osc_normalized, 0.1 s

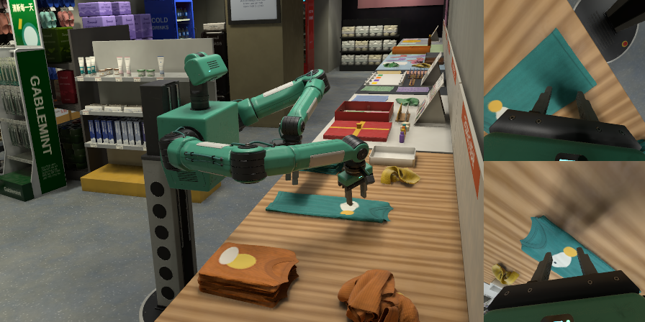R 674 -110 92, 1 35 -94, -66 -70 -26, 50. L 412 13 94, -2 -4 -100, -65 76 -2, 50. Base. Camera 891 -1685 727, -35 89 -30, 93 36 -5

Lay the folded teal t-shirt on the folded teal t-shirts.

[-0.041, -0.001, 0.001, 0.001, 0.030, -0.074, 0.10, 0.037, 0.034, 0.001, -0.037, -0.003, 0.080, 0.10, 0.000, 0.000, 0.000]
